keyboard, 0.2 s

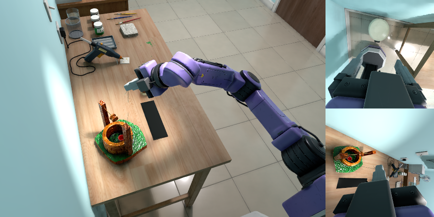R -75 556 523, -71 64 30, -47 -74 48, 0. L 121 689 10, 0 100 0, -33 0 94, 94. Camera 881, 4 79 62, 100 -5 0

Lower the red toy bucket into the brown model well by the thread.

R> d10 f8 w9
